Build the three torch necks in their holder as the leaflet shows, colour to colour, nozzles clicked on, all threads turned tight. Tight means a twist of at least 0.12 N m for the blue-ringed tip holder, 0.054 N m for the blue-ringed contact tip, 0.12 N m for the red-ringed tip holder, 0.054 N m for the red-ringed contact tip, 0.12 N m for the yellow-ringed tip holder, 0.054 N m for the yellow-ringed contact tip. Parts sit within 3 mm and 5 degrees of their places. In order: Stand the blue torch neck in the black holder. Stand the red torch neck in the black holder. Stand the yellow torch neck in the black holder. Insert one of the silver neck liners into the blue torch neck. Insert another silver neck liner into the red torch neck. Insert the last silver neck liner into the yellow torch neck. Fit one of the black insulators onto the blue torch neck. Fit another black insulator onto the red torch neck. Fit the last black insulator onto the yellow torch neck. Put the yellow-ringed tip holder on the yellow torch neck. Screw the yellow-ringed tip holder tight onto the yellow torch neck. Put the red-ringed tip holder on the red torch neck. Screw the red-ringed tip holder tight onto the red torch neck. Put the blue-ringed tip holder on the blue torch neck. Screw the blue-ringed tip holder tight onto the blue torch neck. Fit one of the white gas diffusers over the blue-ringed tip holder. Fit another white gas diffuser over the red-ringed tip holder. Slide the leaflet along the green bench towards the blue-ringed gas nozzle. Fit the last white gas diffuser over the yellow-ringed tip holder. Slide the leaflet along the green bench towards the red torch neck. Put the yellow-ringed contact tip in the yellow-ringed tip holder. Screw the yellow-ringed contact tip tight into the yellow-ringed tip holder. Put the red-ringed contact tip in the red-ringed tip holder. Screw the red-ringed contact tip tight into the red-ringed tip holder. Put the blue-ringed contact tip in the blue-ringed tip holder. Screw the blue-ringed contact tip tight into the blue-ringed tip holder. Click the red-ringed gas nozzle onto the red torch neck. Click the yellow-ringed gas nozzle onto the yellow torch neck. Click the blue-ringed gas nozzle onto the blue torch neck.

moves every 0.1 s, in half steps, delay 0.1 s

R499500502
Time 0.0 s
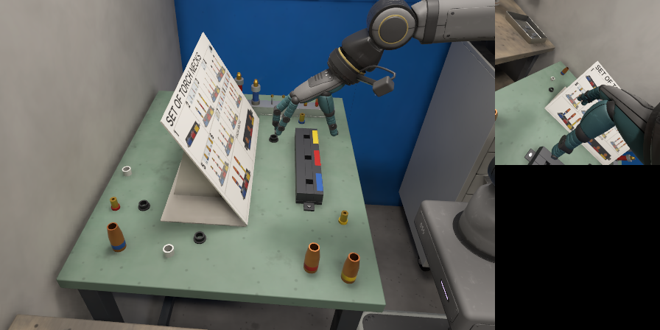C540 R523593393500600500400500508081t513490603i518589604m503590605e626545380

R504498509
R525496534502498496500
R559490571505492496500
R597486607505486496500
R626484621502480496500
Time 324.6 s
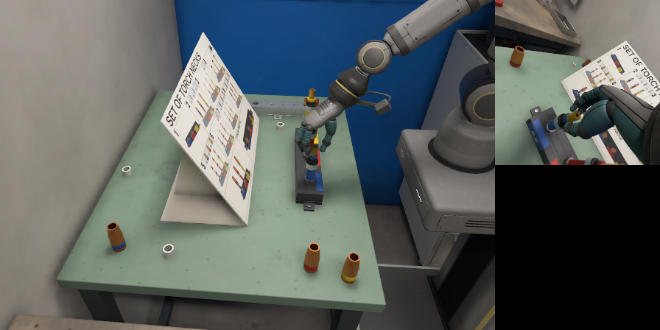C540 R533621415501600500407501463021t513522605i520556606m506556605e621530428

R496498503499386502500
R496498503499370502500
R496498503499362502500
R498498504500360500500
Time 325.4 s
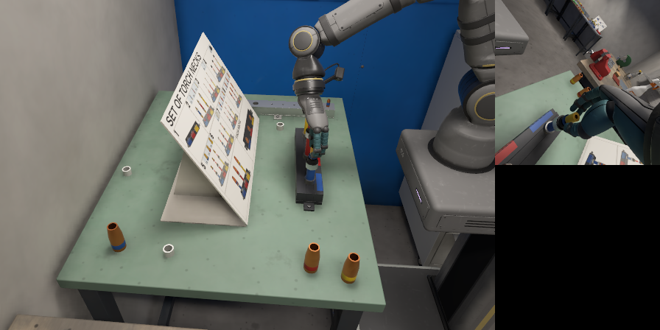C540 R533620415499600500529500404021t513522605i520556606m506556605e593539437

R499500502501364498500
R499500502501398498500
R499500502501440498500
hold
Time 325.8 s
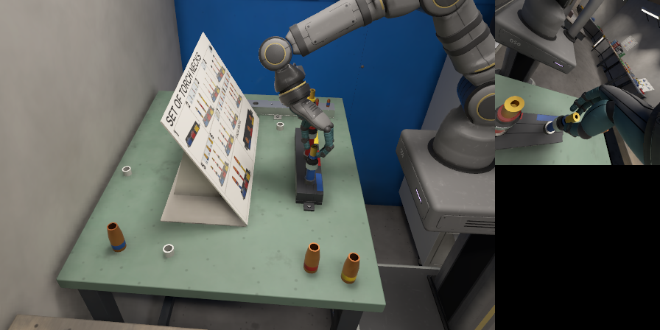C540 R533620415500600499580499440021t513522605i520556606m506556605e582546436

hold
hold
Rt500503500i500498500m500498500
Rt500507500i500494500m500495500
hold
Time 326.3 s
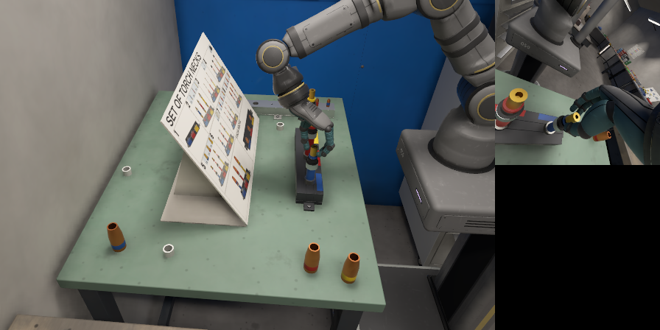C540 R533620415500600500582499443017t513525605i520554606m506554605e582546436

Rt500506500i500494500m500495500
Ri500494500m500495500
Rt500501500i500494500m499500500
Rt500504499i499498499m500498499
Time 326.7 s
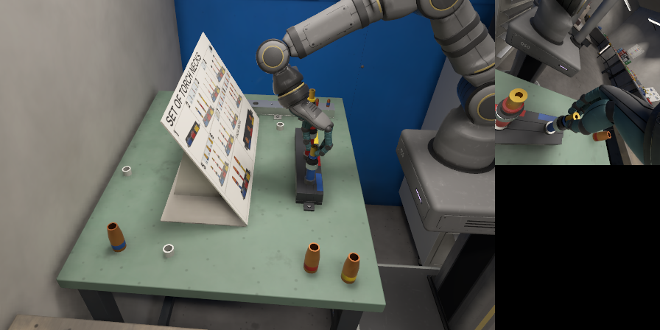C540 R533620415500600500582499443009t512527606i521547606m505551606e582546436

Rt501509497i499498498m500497498
R500500500500504500500t501512496i499498498m500495498
R500500500500536500500i499497499
R500498500500578500500t501509497i499496499
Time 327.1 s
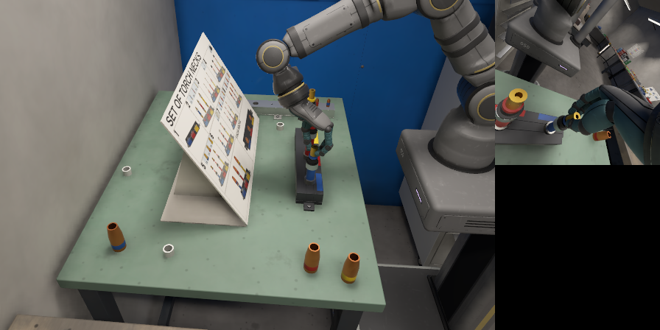C540 R533620415500600500579500439008t513530605i520548605m506551606e582545436

R501498503500616500500
R501498503500634500500m499494498
R501498503500640500500t501510497
R499498502499640502500t501511496i499496498m500493497
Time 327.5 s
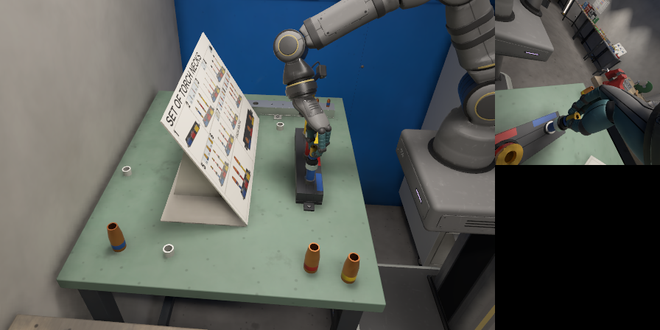C540 R533620415501600500522500402007t512530605i520547605m505551606e594538437

R499500502499640502500t502512496i499495498m500493497
R501500503499640502500
R501500503500640500500i499496499
R501500503500638500500
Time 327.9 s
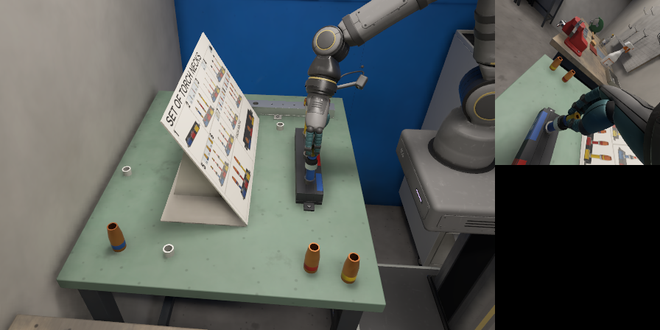C540 R533620415501600500437500422007t512530604i520547605m505551606e610532433

R501498503500622500500
R499498502500600500500
R499498502500584500500
R498498499499576502500
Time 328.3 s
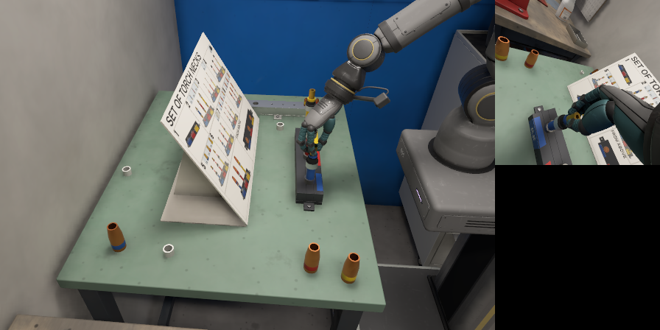C540 R533620415501600500404501471007t512530604i520547605m505551606e622530428

R498498499499574502500t501508498i499497499m500494498
R496498498499574502500e520506434
R496498498499576502500
R497498501500584500500
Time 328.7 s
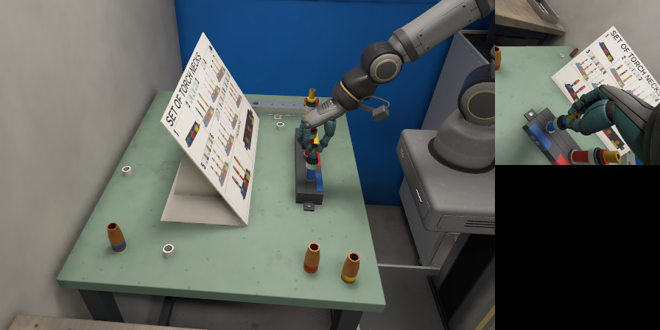C540 R533620415500600499400500507007t512529605i520547605m506551606e625531419

R500500500500602500500
R499502502501622498500
R500504500501636498500
R500504500500640500500t502510497m499493496
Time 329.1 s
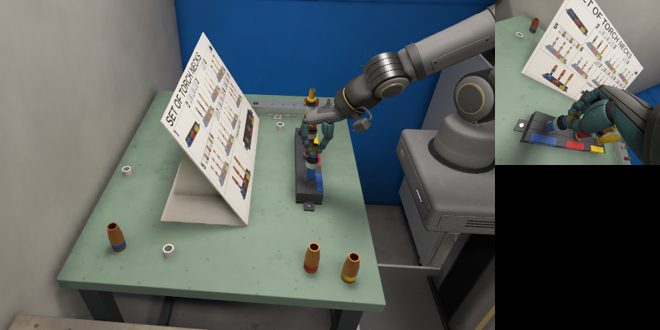C540 R533620415500600500424500565007t512530605i520547605m506551606e626541393

R500504500500640500500t503511497i499497499m499492496
R499504502500640500500t503512496i499496498
R499502502500640500500
R499502502500640500500
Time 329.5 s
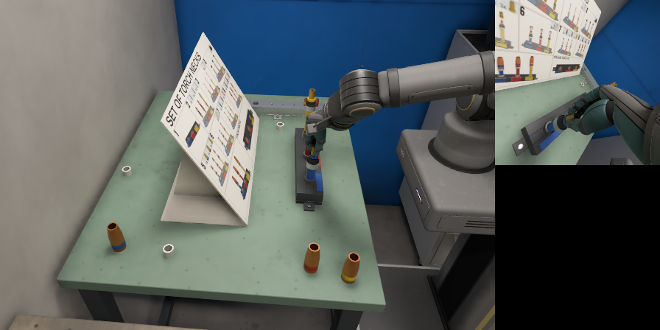C540 R533620415500600500494500600006t513530605i520547605m505551605e613557378

R499502502498638499500t501511496i499496499
R499500502498622499500
R499500502499582497500
hold
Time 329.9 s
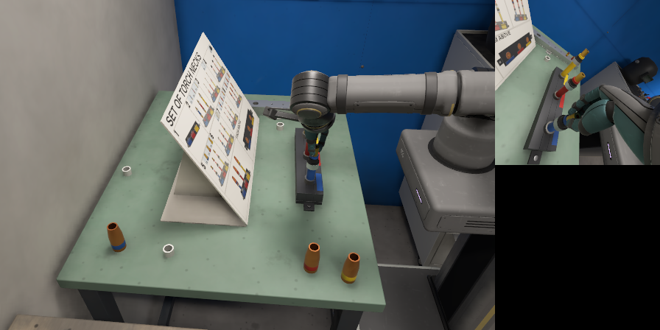C540 R533620415500600500560500580006t512530604i520547605m505551605e596567378

hold
hold
hold
R501500503497454501500t501507498i499498499m500496498
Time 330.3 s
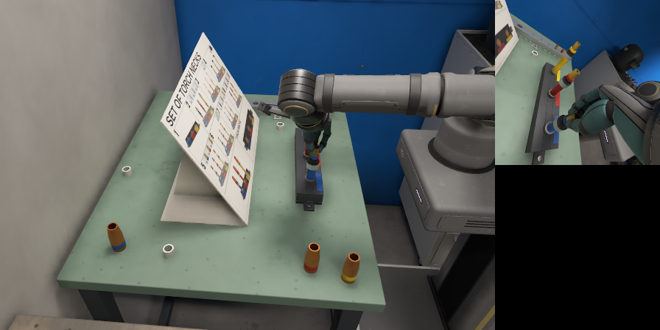C540 R533620415501600501565499576006t512530604i520547605m505550605e594567379

R501498503497410501500t500501500i500499500m500499500e578460486
R502498501497372501500t500499500i500501500m500501500
R500498500499360502500t499499500i500501500m500502500
R500498500499358502500t499499500i500502500m500503500
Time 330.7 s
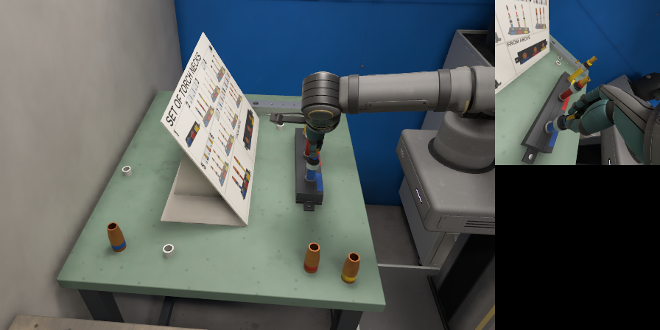C540 R533621415500600499514501599010t513527605i520548605m505552605e608560377

R502496501500356500500t499498500i500503500m500503500
R501496503502356501500t500494499i500507500m500505500
R501498503502356501500t500495500
R501498503501358503500t500497500i500505500m500501500
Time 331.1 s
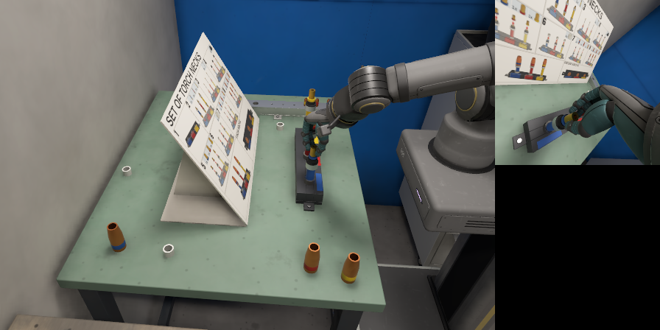C540 R533620415500600500430500572020t512523605i520555605m505557605e624546387

R502500501499362502500
R502502501500378500500
R502508501500398500500
R501508503501412498500m501500500e479474618
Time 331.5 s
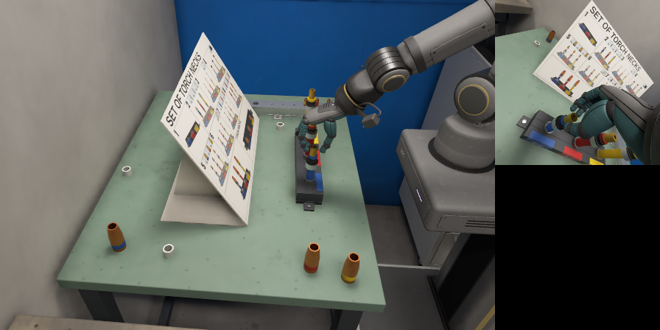C540 R533619415500600500401500511021t512522605i520556605m505556605e626532415

R501508503501420498500
R500504504501422498500
R498502504500424500500
R496500503499422502500
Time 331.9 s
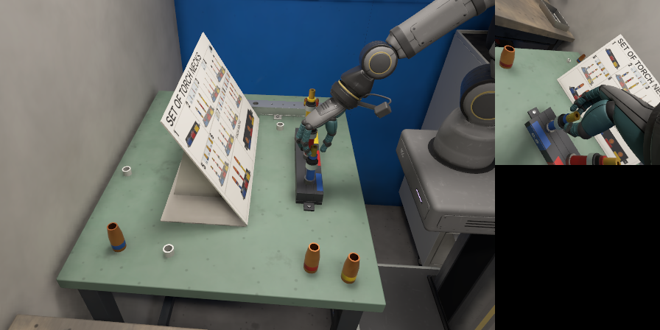C540 R534620415501600500405501468021t512522605i520556605m506556605e623530427

R496498503499408502500
R496498503499386502500
R496498503499370502500
R496498503499362502500
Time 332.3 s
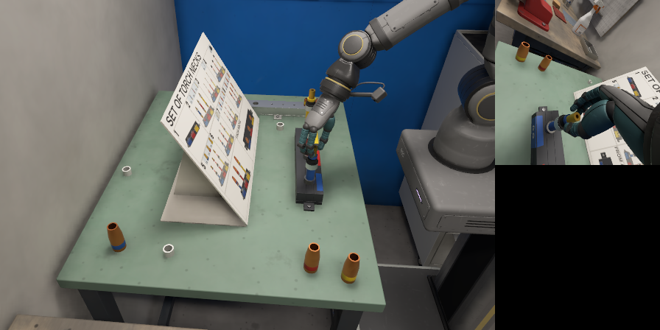C540 R533620415500600500443500418021t512522605i520556605m506556605e613531431

R498500504499360502500
R500500504500360500500
R500500504500360500500
R498500504501360498500
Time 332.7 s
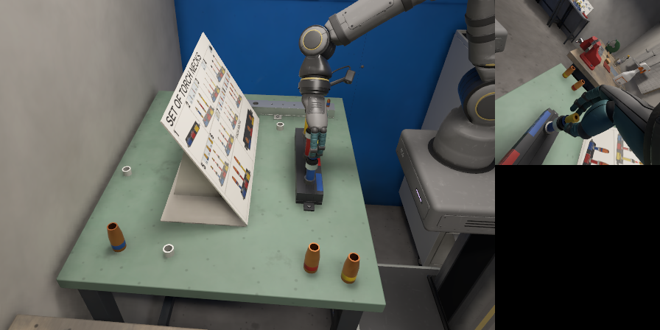C540 R533620415499600500510500400021t512522605i520556605m506556605e596536436

R499500502501360498500
R499500502501364498500
R499500502501398498500
R499500502500440500500
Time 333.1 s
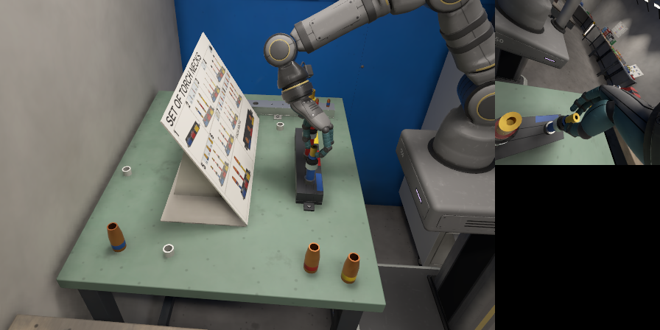C540 R533620415500600500579500438021t512522605i520556605m506556605e583545436

hold
hold
hold
Rt500503500i500498500m500498500
Rt500506500i500495500m500495500
